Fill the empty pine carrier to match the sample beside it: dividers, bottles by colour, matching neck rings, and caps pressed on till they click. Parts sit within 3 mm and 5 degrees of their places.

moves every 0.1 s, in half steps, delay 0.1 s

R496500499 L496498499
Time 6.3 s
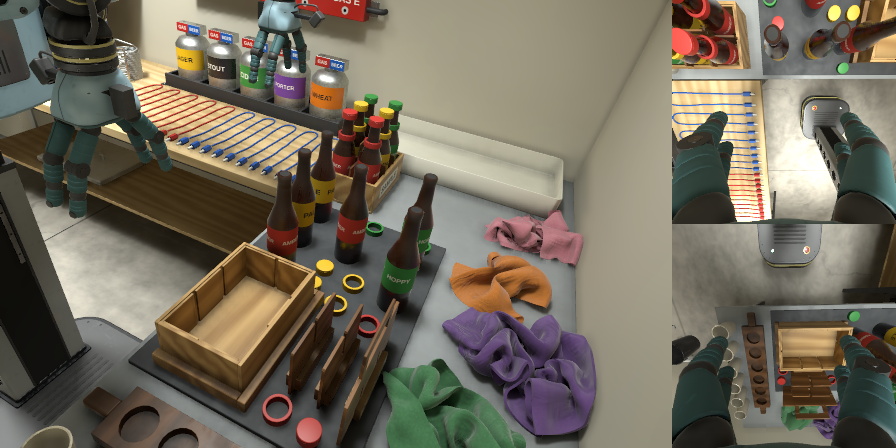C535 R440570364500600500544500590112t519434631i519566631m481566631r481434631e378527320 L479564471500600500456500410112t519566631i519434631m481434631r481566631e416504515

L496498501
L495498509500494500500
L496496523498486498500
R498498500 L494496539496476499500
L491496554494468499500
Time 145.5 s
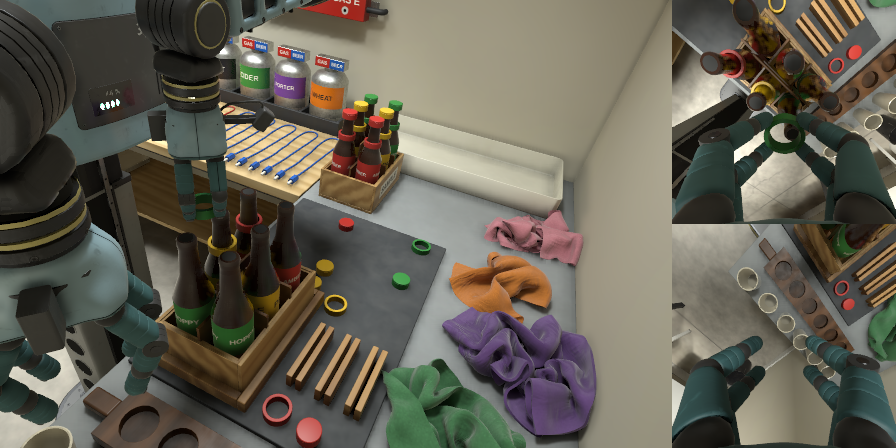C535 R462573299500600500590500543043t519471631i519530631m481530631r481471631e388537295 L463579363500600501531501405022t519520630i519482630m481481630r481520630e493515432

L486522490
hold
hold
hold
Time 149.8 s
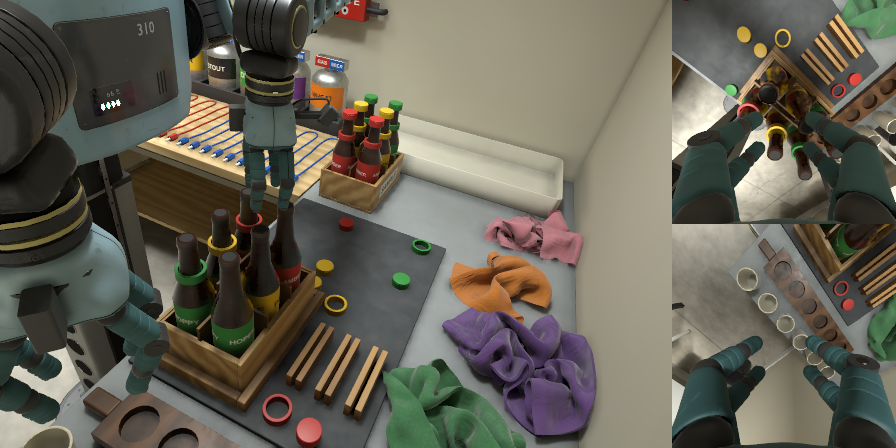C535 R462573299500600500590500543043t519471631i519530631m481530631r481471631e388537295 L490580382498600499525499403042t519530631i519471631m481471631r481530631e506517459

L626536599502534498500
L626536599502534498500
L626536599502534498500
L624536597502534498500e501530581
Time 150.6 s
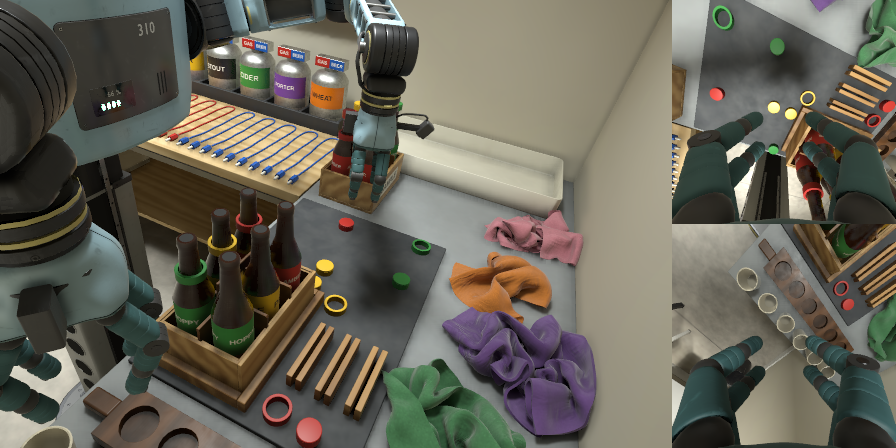C535 R462573299500600500590500543043t519471631i519530631m481530631r481471631e388537295 L528590410499600499489499401042t519530631i519471631m481471631r481530631e508528485

L626536599502534498500
L624542597502534498500
L621550593502536498500
L614566588500536498500
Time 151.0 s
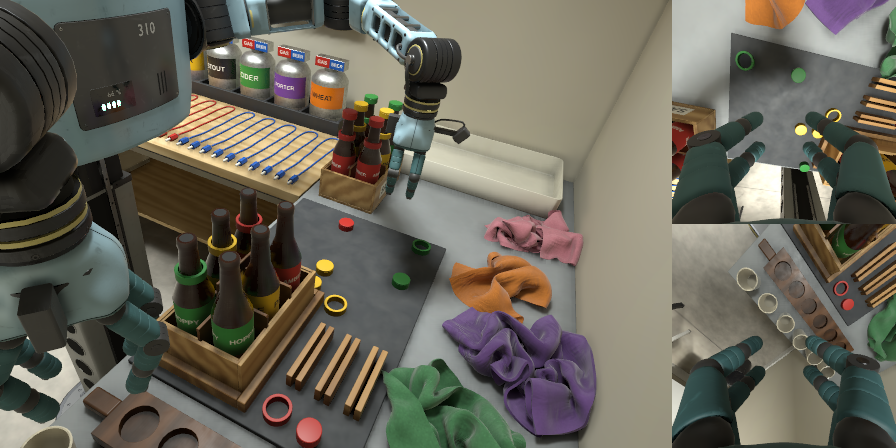C535 R462573299500600500590500543043t519471631i519530631m481530631r481471631e388537295 L548595424499600500472499404042t519530631i519471631m481471631r481530631e508533490

L603586580500536498500
L584610567499534496500
L563630552501534496500
L540644536501528496500e509558466
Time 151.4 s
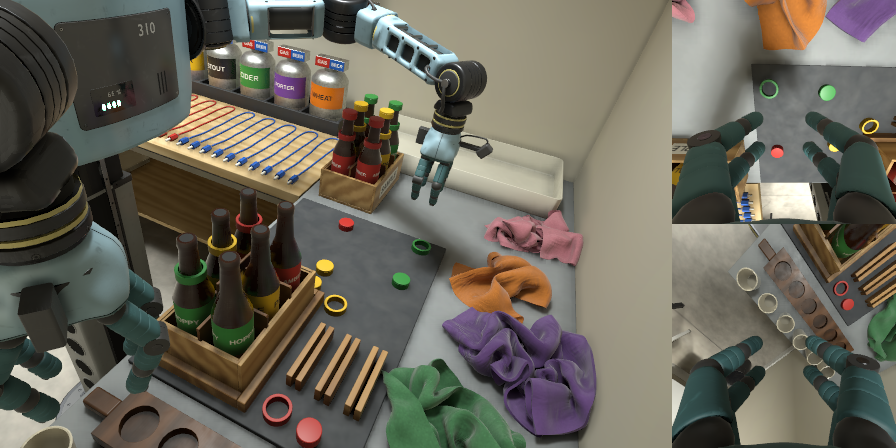C535 R462573299500600500590500543043t519471631i519530631m481530631r481471631e388537295 L563609436498600499454499411042t519530631i519471631m481471631r481530631e509540488

L522648521501522496500
L510630511
L503604506
L499566504
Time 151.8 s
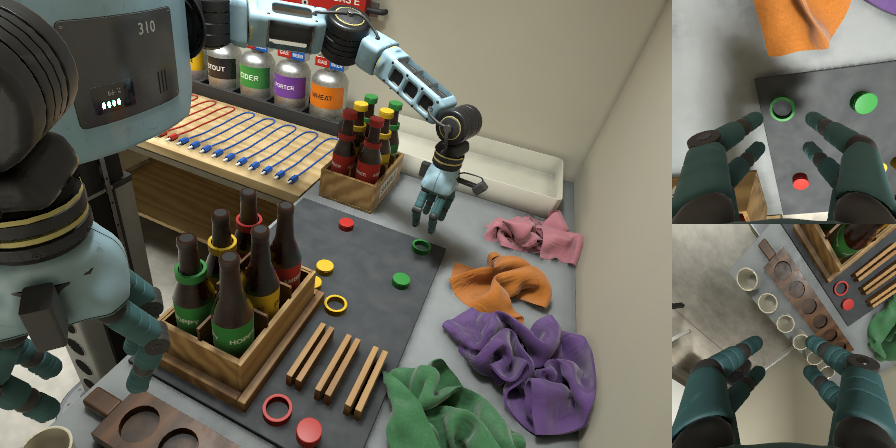C535 R462573299500600500590500543043t519471631i519530631m481530631r481471631e388537295 L568630439499600500445500417042t519530631i519471631m481471631r481530631e510549482

hold
hold
L498504500
hold
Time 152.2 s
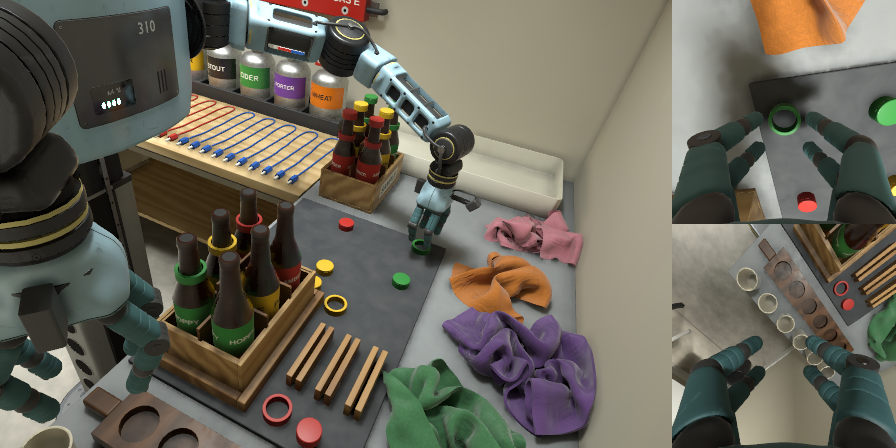C535 R462573299500600500590500543043t519471631i519530631m481530631r481471631e387537295 L568636439500600500444500417042t519530631i519471631m481471631r481530631e510551481

hold
L498510500
L498520500
L498532500
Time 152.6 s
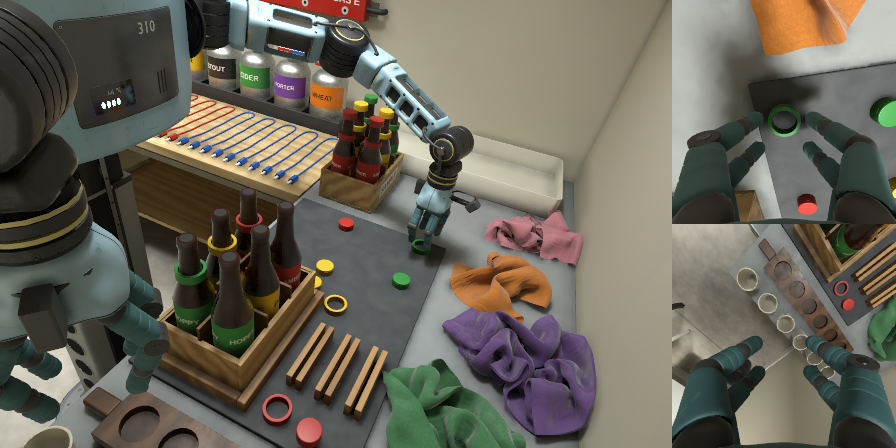C535 R462573299500600500590500543043t519471631i519530631m481530631r481471631e388537295 L568637439500600500444500417042t519530631i519471631m481471631r481530631e510552481

L498538500t500495500i500504501m500504501r500494500
L498536500
L498530502t500495500i500505500m500504500
L498520500t500495500i500506500m500505500r500494500
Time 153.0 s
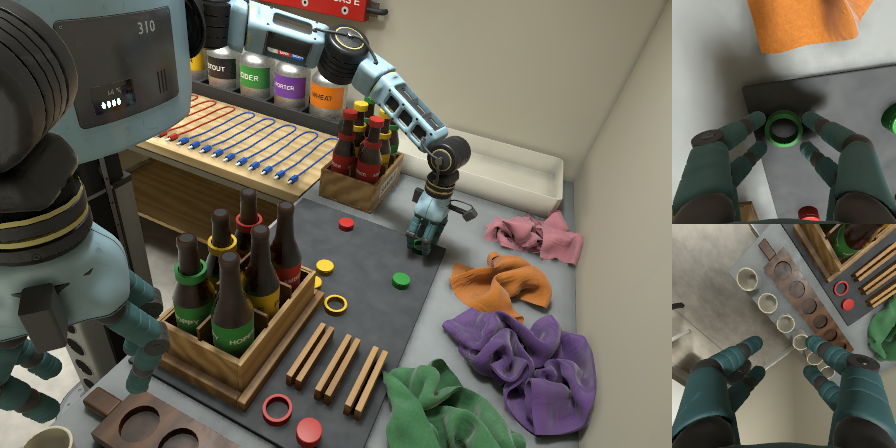C535 R462573299500600500590500543043t519471631i519530631m481530631r481471631e388537295 L568643439500600500444500417034t519525631i519474631m481474631r481525631e510555478

L498512502t500495500i500506500m500506500r500494500
Lt500495500i500506500r500494500
Lt500495500i500501500m500502500r500499500
Lt500499499i500502499r500498499
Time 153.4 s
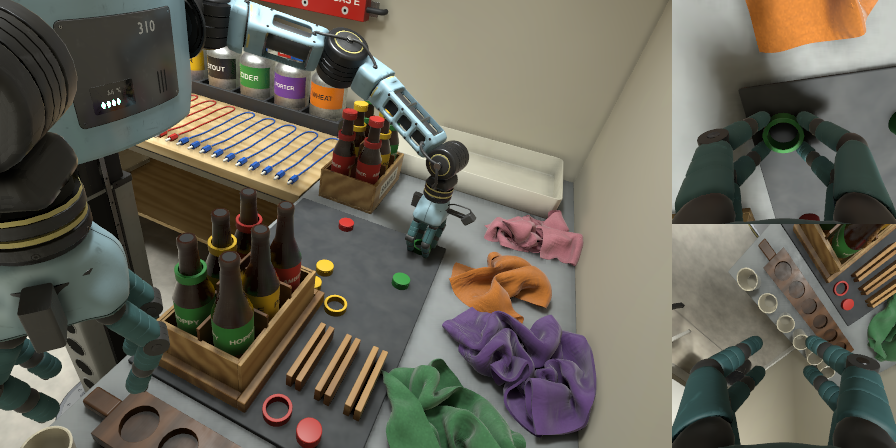C535 R462573299500600500590500543043t519471631i519530631m481530631r481471631e388537295 L568644439500600500444500417026t519520631i519478632m481478632r481521632e510556478

Lt500496498i500509497m500508497r500491497
Lt500492497i500516495m500515495r500485495
Lt500491498i500517495m500516495r500484495
L496496501t499491497i500515495
L496482501m500514495r500484494
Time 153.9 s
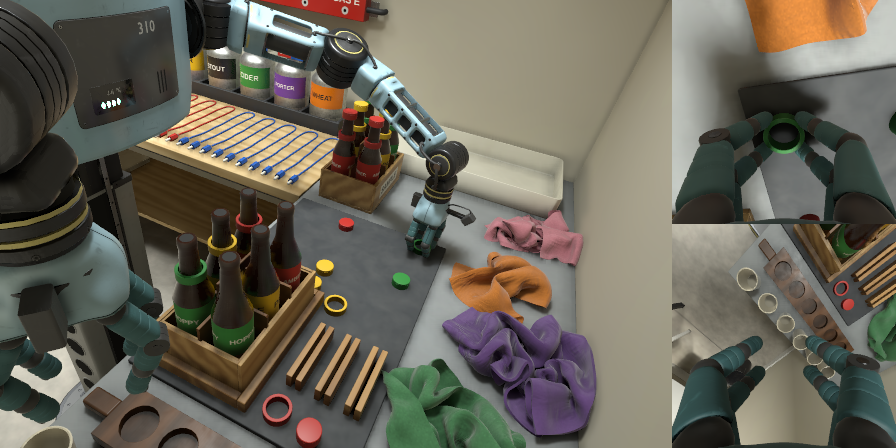C535 R462573299500600500590500543043t519471631i519530631m481530631r481471631e388537295 L568644439500600500444500417021t519518631i519481631m481481631r481519631e510556478

L493464495500502500500t499491497i500515495
L480444475500506500500m500515495r500483494
L462432452500510500500m500516494
L446428430500512500500
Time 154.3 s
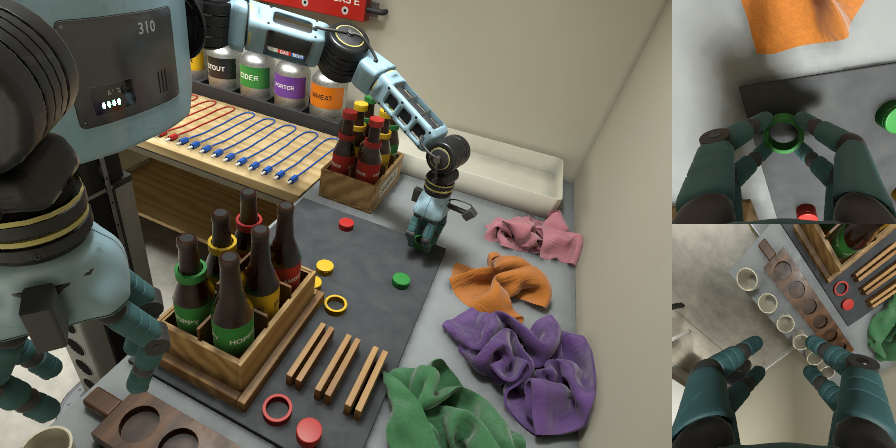C535 R462573299500600500590500543043t519471631i519530631m481530631r481471631e388537295 L565638436500600500442500418021t519518630i519481631m481480631r481519631e510552480

L438430417500514500500
L430430408498516502500
L425430403498516502500
L418428400500518502500
